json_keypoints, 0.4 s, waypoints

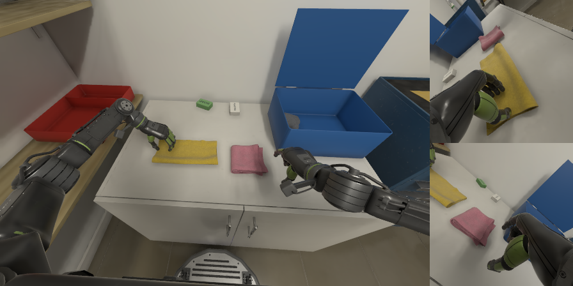R 401 -198 126, 28 8 -96, 94 16 28, 54, tips 15 -1 125, 15 94 125, 7 43 74, -10 41 66, -21 39 60. L 541 252 32, -3 -2 -100, -3 100 -2, 38, tips 15 -20 124, 21 -74 125, 4 -73 125, -12 -74 122, -28 -76 109. Base. Head 3 49. Camera 100 4 582, 66 3 -75, 5 -100 0
{"right": {"points": [368.2, -207.7, 240.6, 366.1, -204.2, 115.0, 436.3, -192.1, 136.2], "thumb": [15.1, -0.5, 124.5], "index": [14.7, 94.1, 125.5], "middle": [6.6, 43.4, 74.4], "ring": [-9.8, 40.7, 66.2], "little": [-21.2, 39.1, 59.5]}, "left": {"points": [544.1, 254.2, 151.5, 539.6, 280.8, 31.0, 541.6, 222.6, 32.1], "thumb": [15.1, -20.4, 124.4], "index": [21.1, -73.8, 125.1], "middle": [4.1, -73.3, 125.3], "ring": [-12.5, -74.0, 121.6], "little": [-27.7, -76.3, 109.4]}, "base": [0.0, 0.0, 0.000], "head": [0.049, 0.850]}

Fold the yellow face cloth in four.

{"right": {"points": [368.2, -207.7, 240.6, 366.1, -204.2, 115.0, 436.4, -192.1, 136.2], "thumb": [15.1, -0.6, 124.6], "index": [14.8, 93.4, 125.4], "ring": [-9.9, 40.7, 66.3], "little": [-20.4, 39.0, 59.4]}, "left": {"points": [546.6, 253.6, 143.0, 542.0, 280.1, 22.6, 544.1, 222.2, 23.7], "thumb": [15.1, -20.5, 124.3], "index": [21.1, -73.0, 125.1], "middle": [4.1, -73.1, 125.3], "ring": [-12.5, -73.8, 121.6], "little": [-27.7, -76.2, 109.4]}, "base": [0.0, -0.1, 0.000], "head": [0.048, 0.850]}
